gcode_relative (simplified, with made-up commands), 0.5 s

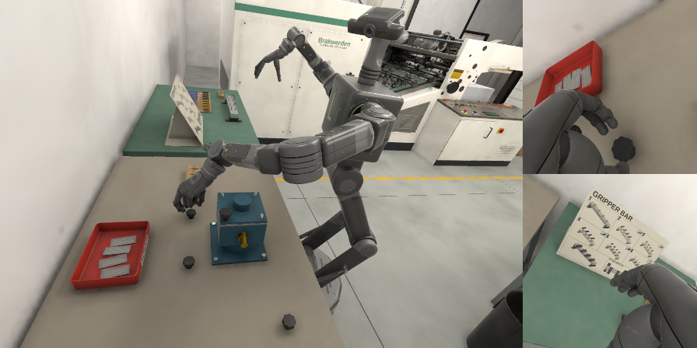R 332 -386 365, 0 0 -100, 100 0 0, 96, tips 15 -12 123, 21 106 124, 4 106 125, -13 107 122, -28 104 102. L 554 287 54, 0 0 -100, -85 -52 0, 42, tips 16 -18 124, 24 -76 125, 6 -75 125, -10 -40 66, -22 -39 60. Base. Camera 373 945 641, -5 -84 -54, -99 -2 13

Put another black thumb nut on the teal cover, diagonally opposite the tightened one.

T2 G91 G1 X0.4 Y1.5 Z-23.3 A0.3 B-0.6 C0.0 S36.7
T2 M100 (thumb) -1.4 -4.8 0.1
T2 M100 (index) 0.0 4.0 0.0
T2 M100 (middle) 0.7 3.8 0.4
